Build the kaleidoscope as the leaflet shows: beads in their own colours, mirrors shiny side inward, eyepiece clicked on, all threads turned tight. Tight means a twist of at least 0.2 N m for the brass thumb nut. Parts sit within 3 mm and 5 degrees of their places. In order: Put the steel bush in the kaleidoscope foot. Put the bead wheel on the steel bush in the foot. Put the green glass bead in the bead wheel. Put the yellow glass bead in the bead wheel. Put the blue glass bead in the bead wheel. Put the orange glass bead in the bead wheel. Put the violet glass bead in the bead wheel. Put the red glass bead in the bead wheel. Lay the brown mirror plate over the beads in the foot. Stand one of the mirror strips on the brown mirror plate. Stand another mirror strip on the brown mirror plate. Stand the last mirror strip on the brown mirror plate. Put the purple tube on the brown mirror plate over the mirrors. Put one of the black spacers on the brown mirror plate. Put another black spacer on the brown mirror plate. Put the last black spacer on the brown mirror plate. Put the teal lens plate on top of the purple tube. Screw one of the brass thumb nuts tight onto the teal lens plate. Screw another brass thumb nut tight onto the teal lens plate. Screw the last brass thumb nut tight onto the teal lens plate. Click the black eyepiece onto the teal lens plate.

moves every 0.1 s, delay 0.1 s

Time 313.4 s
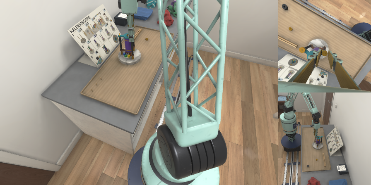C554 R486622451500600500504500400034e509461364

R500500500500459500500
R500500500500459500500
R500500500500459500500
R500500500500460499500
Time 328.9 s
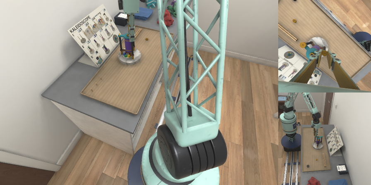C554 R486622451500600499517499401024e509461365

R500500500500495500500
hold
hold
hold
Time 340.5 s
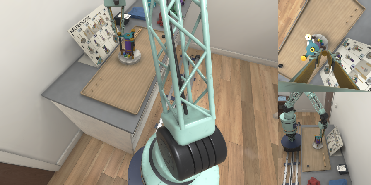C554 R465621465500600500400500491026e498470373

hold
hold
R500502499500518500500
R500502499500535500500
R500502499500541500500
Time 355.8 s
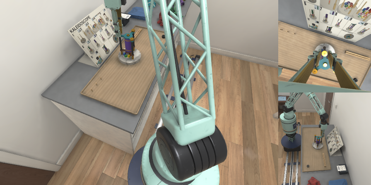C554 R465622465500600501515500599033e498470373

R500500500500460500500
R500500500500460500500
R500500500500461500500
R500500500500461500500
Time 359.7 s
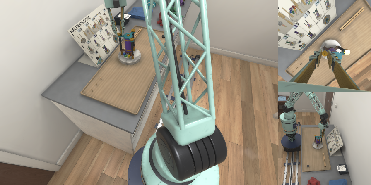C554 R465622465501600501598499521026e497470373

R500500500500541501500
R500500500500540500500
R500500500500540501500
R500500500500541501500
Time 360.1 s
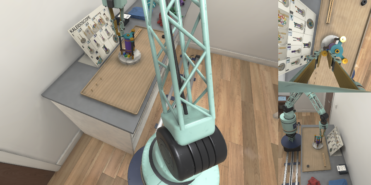C554 R464622465501600501592499460026e497470373

R501500500500541500500
R500500500500541500500
R500500500500541500500
R500500500500541500500
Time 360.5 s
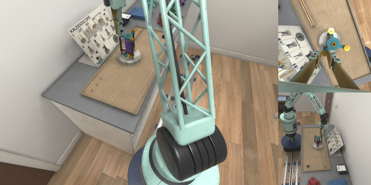C554 R465622465501600500551500414026e497470374

R500500500500541501500
R500500500500541501500
R500500500500541500500
R500500500500541500500
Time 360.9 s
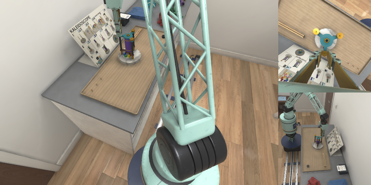C554 R464622465500600500490500400026e498470374

R500500500500540500500
R500500500500540500500
R500500500500541500500
R500500500500533500510
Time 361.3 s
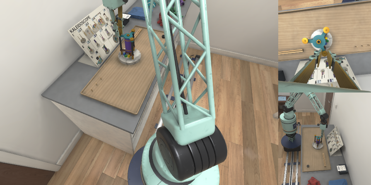C554 R465622465500600500434500425026e497470374

R500500500500517500507
hold
hold
R500500499500491500500
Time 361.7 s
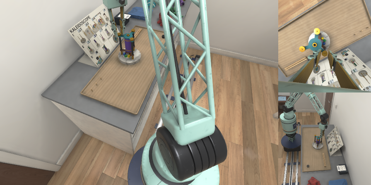C554 R465622465500600500414500449036e497470374

R500500499500475500500
R500500500500463500500
R500500501500459500500
R500500500500459500500
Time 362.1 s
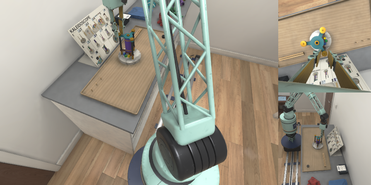C554 R465622465500600500435500424033e497470374

R500500500500459500500
R500500500500459500500
R500500500500460500500
R500500500500460500500
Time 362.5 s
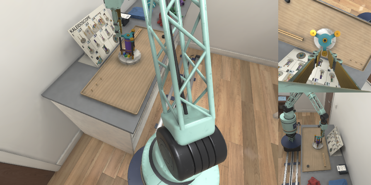C554 R465622465500600500492500400033e497470374

R500500500500459500500
R500500500500459500500
R500500500500460500500
R500500500500460500500
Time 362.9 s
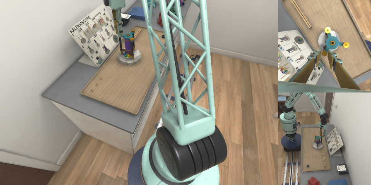C554 R465622465500600500552500415033e497470374

R501501500500460500500
R501500500500460500500
R500500500500460500500
R499500500500460499500
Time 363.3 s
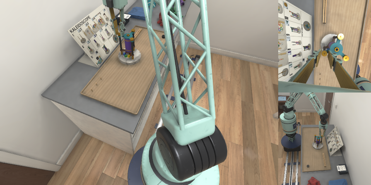C554 R465622465500600500592500460033e498470374

R500500500500460499500
R500500500500460500500
R501500500500460500500
R500500500500461500500
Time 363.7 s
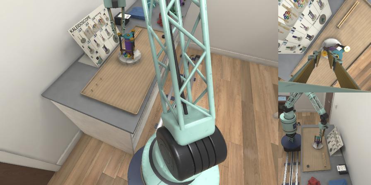C554 R465622465500600500598500521033e497470374

R500500500500460500500
R500500500500460500500
R500500500500460500500
R500500500500459500500
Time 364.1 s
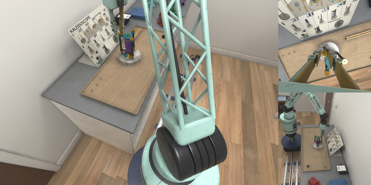C554 R465622465500600500568500573033e498470374

R500500500500460500500
R500500501500461500500
R500500500500461500500
R500500500500460500500
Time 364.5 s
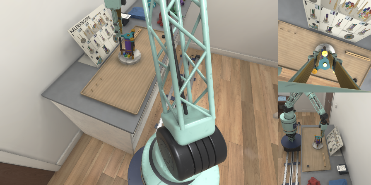C554 R465622465500600500514500599033e498470374

R499500500501459500500
R500500500500459500500
R500500500500460500500
R500500500500460500500
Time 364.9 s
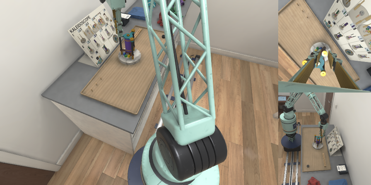C554 R465622465500600500454500589033e498470374

R500500500500461500500
R500500500500461500500
R500500500500461500484
R500500500500473500500
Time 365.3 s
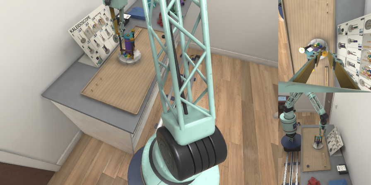C554 R465622465500600500411500546033e498470374

hold
R500500500500499500500
hold
hold
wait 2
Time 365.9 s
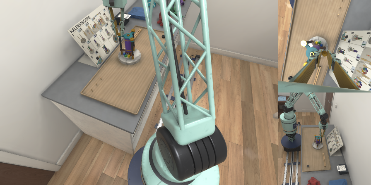C554 R465622465500600500403500524026e498470374

R500500500500517500500
R500500500500535500500
R500500500500541500500
R500500500500540500500
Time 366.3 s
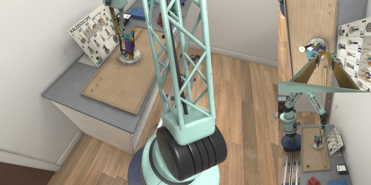C554 R465622465500600500417500555026e498470374

R500500500500540500500
R500500500500540500500
R500500500500541500500
R500500500500540500500
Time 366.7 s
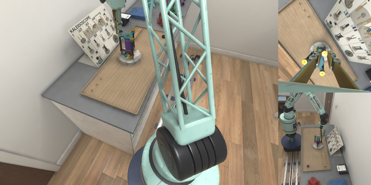C554 R465622465500600500463500593026e498470374

R500500500500539500500
R501500500500539500500
R501500500500541500500
R501500500500540500500
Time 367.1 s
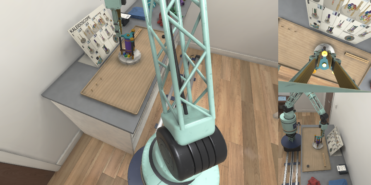C554 R465622465500600500524500597026e498470374

R500500500500539500500
R500500500500540500500
R501500500500540500500
R501500500500540500500
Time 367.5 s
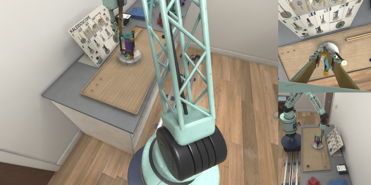C554 R465622465500600500575500566026e497470374

R501500499500541500500
R500500499500540500500
R500500499500539500500
R500500499500540500500
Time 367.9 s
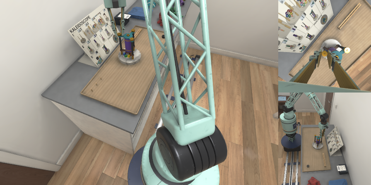C554 R464622465500600501599500510026e497470374

R501500499500540500500
R501500500500540501500
R500500500500540501500
R500500499500540500500
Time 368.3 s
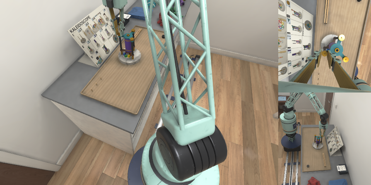C554 R465622465500600501587500451026e497470374

R500500499500541500500
R500500500499541501500
R500500500499541501500
R500500500500541500500
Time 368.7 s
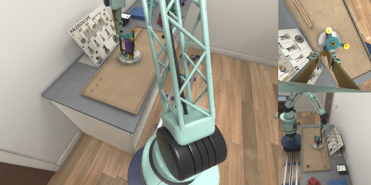C554 R465622465500600500542500409026e497470374

R500500499501540499500
R500500500500540500500
R500500500500541501500
R500500500500541501500
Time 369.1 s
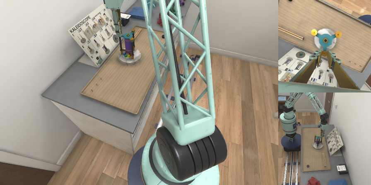C554 R465622465500600500481500402026e497470374

R500500500500541500500
R500500500500541500500
R500500500500540500500
R500500500500531500510
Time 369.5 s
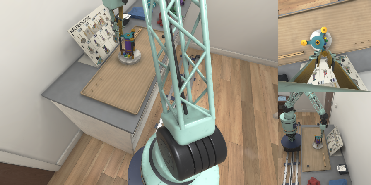C554 R465622465500600500427500431026e498470374

R500500500500515500507
hold
hold
R500500500500490500500
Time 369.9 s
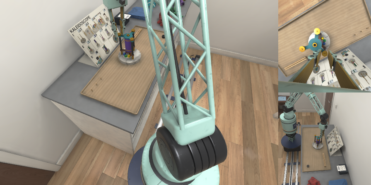C554 R465622465500600500415500448033e498470374

R500500500500474500500
R500500500500464500500
R500500500500460500500
R500500500500460500500
